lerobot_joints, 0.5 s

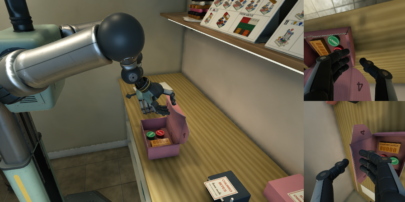R joints 115 25 -116 124 -66 -34 7, 573 -80 281, 69 6 -72, -73 3 -69, 26, tips 0 -23 145, 23 21 147, 0 20 147, -23 20 147. L joints 100 34 -119 114 -57 -16 66, 521 137 133, 27 -9 -96, 18 98 -4, 25, tips 0 22 145, 23 -21 147, 0 -21 146, -23 -21 147. Torso joints 859. Base. Camera 362 -781 730, 16 85 -50, 98 -19 0
{"right_j1.pos": 114.8, "right_j2.pos": 24.7, "right_j3.pos": -116.2, "right_j4.pos": 124.3, "right_j5.pos": -66.2, "right_j6.pos": -33.5, "right_j7.pos": 7.0, "right_grip.pos": 20, "right_thumb_x.pos": 0.0, "right_thumb_y.pos": -23.1, "right_thumb_z.pos": 144.7, "right_index_x.pos": 23.0, "right_index_y.pos": 20.5, "right_index_z.pos": 147.0, "right_middle_x.pos": 0.0, "right_middle_y.pos": 20.3, "right_middle_z.pos": 146.5, "right_ring_x.pos": -23.0, "right_ring_y.pos": 20.4, "right_ring_z.pos": 146.9, "left_j1.pos": 100.5, "left_j2.pos": 34.4, "left_j3.pos": -119.3, "left_j4.pos": 114.3, "left_j5.pos": -56.7, "left_j6.pos": -15.9, "left_j7.pos": 65.9, "left_grip.pos": 20, "left_thumb_x.pos": 0.0, "left_thumb_y.pos": 22.4, "left_thumb_z.pos": 144.7, "left_index_x.pos": 23.0, "left_index_y.pos": -21.1, "left_index_z.pos": 146.6, "left_middle_x.pos": 0.0, "left_middle_y.pos": -20.5, "left_middle_z.pos": 146.3, "left_ring_x.pos": -23.0, "left_ring_y.pos": -20.9, "left_ring_z.pos": 146.6, "t1.pos": 858.9, "forward.pos": 0.0, "left.pos": 0.0, "turn_left.pos": 0.0}

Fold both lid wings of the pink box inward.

{"right_j1.pos": 113.4, "right_j2.pos": 48.3, "right_j3.pos": -113.4, "right_j4.pos": 113.9, "right_j5.pos": -51.8, "right_j6.pos": -0.7, "right_j7.pos": -23.2, "right_grip.pos": 21, "right_thumb_x.pos": 0.0, "right_thumb_y.pos": -23.1, "right_thumb_z.pos": 144.4, "right_index_x.pos": 23.0, "right_index_y.pos": 20.9, "right_index_z.pos": 147.0, "right_middle_x.pos": 0.0, "right_middle_y.pos": 20.5, "right_middle_z.pos": 146.5, "right_ring_x.pos": -23.0, "right_ring_y.pos": 20.9, "right_ring_z.pos": 147.0, "left_j1.pos": 106.8, "left_j2.pos": 50.5, "left_j3.pos": -122.3, "left_j4.pos": 108.9, "left_j5.pos": -43.1, "left_j6.pos": 4.9, "left_j7.pos": 14.2, "left_grip.pos": 20, "left_thumb_x.pos": 0.0, "left_thumb_y.pos": 22.6, "left_thumb_z.pos": 144.6, "left_index_x.pos": 23.0, "left_index_y.pos": -21.3, "left_index_z.pos": 146.5, "left_middle_x.pos": 0.0, "left_middle_y.pos": -21.1, "left_middle_z.pos": 146.4, "left_ring_x.pos": -23.0, "left_ring_y.pos": -20.4, "left_ring_z.pos": 146.7, "t1.pos": 856.2, "forward.pos": 0.0, "left.pos": -0.1, "turn_left.pos": 0.0}
